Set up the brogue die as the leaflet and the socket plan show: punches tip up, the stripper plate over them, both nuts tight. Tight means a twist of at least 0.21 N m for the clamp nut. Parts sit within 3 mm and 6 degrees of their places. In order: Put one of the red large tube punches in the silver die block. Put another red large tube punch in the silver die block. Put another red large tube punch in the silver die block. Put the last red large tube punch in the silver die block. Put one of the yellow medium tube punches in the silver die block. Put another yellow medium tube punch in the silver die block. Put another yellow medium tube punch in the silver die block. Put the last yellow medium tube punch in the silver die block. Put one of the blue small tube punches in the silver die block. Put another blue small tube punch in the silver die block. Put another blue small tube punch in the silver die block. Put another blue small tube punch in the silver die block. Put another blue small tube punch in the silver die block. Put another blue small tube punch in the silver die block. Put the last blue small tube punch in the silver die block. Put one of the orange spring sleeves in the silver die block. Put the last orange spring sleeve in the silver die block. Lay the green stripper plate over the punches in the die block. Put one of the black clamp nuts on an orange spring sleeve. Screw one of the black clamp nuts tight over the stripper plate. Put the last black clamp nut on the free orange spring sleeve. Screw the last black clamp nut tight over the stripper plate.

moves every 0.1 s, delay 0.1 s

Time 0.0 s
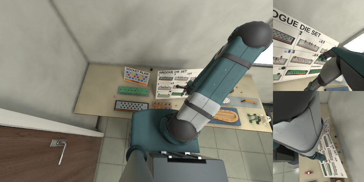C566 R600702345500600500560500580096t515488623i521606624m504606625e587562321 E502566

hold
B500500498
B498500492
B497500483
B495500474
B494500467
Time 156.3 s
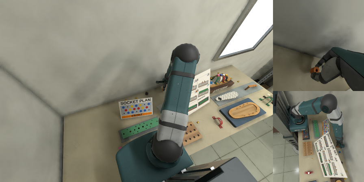C552 R564691411503599483517516597008t515529624i516560625m506544569e547562342 E477552

R481452490500497500500m500500497
R467464483499494500500
R456477479499491500500m500500497
R450487476499490500500
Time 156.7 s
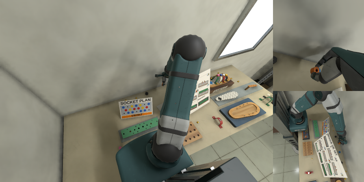C552 R557672407504599484512515598008t515529624i516560625m507544566e542549330 E477552

R448490475500490500500
R447491474500489500500m500501498
R446491474499488500500
R445491475499488500500
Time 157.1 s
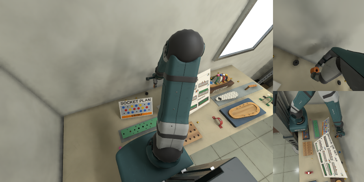C552 R539667399506599485500515599008t515529624i516560625m507544564e533542321 E477552

R445490475499487501500
R444490474500486500500
R444491474500486500500
R444491474499486501500
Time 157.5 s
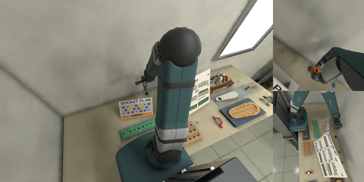C552 R516663387510599486479516597008t515529624i516560625m507545563e526537312 E477552

R444491474499486501500
R444491473500485501500
R444492472500484500500
R444496473499484500500
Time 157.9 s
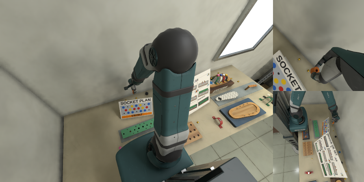C552 R495659377512599488460516590008t515529624i516560625m507545563e521535305 E477552

R444505473499485500500
R445514473500485501500
R446521474500486501500
R450524475500487501500
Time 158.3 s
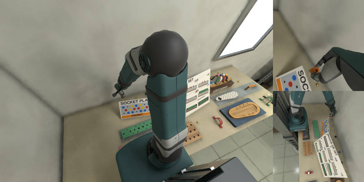C552 R474660367515598491441516579008t515529624i516560625m507545563e514535303 E477552

R453525476500488501500
R460522479500489500500
R468517483500492500500
R479511489500495501500
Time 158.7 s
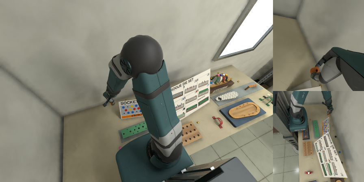C552 R456670359516598494428516568008t515529624i516560625m507545563e503540308 E477552

R489505494
hold
hold
hold
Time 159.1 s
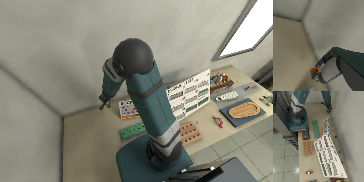C552 R451672356516599494425516564008t515529624i516560625m507545563e499542309 E477552

hold
hold
B495500499
B487500498
B476500497
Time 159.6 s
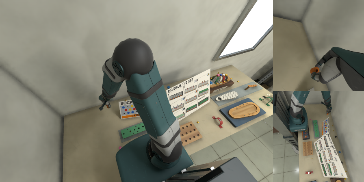C552 R451672356516599494425516564008t515529624i516560625m507545563e500542308 E477552

B466500495
B456500493
B449500492
B442501491
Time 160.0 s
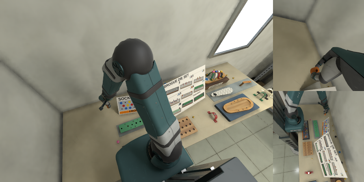C552 R451672356516599494425516564008t515529624i516560625m507545563e501542306 E477552

B436501490
B431501491
B429500492
B427501491
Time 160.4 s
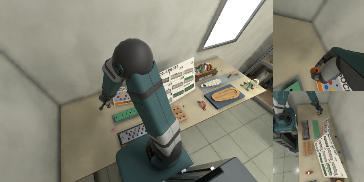C552 R451672356516599494425516564008t515529624i516560625m507545563e499542308 E477552

B428501489
B430501490
B433500492
B437500492
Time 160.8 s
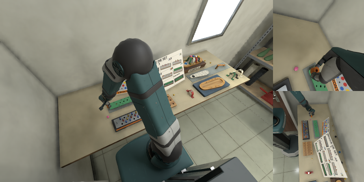C552 R451672356516599494425516564008t515529624i516560625m507545563e501542306 E477552

B444500492
B452500492
Rt502510498 B460500494
B469500495
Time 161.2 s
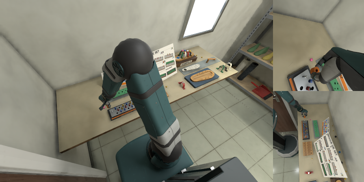C552 R451672356516599494425515564008t515529624i516560625m507545563e500542307 E477552

B479500497
B490500498
hold
hold
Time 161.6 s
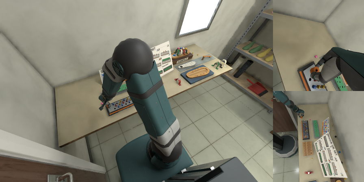C552 R451672356516599494425515564008t517530624i516560625m507545563e499542309 E477552

hold
hold
R498506511500501500500
R496512522500503500500
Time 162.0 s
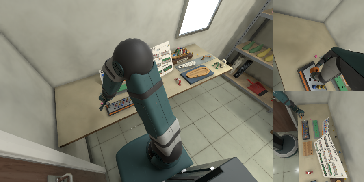C552 R451672356516599494425516564008t517530624i516560625m507545563e499542309 E477552

R496518522
R498518514500502500500
R500512506
R500505502
